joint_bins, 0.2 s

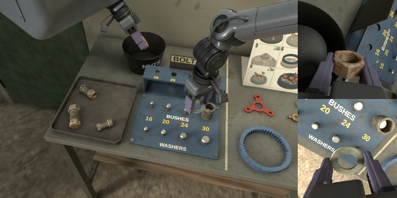R joints 70 41 -125 114 -49 -32 80, 272 -205 180, 0 0 -100, 97 -25 -1, 55. L joints 5 38 -33 95 -52 -19 55, 379 136 174, 16 -58 -79, -63 -68 37, 44. Torso joints 747. Base. Camera -185 -409 804, 46 42 -78, 67 -74 1

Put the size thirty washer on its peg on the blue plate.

110 143 129 107 152 132 89 122 156 113 120 113 96 82 180 94 128 128 128 128
